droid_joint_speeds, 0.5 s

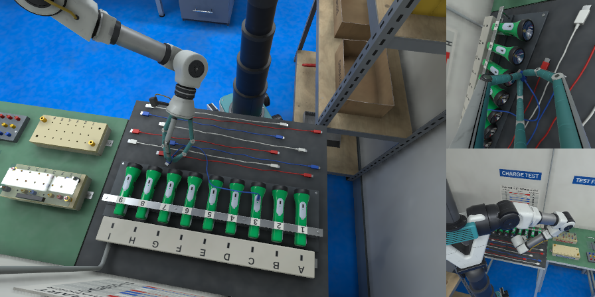R joints 4 73 -80 121 -21 -81 -42, 312 -461 844, 50 -51 -69, -49 49 -72, 7, tips 0 -3 198, 13 5 199, -12 5 199. Torso joints 518. Base. Camera 668 -429 1594, -39 17 -91, 40 92 0

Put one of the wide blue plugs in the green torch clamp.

[0.04, 0.12, -0.04, -0.18, -0.43, 0.62, -0.17, 1.00, 0.000, 0.000, 0.000, 0.000, 0.000, 0.000, 0.000, 0.000, 0.000, 0.000, 0.000, 0.000, 0.000]
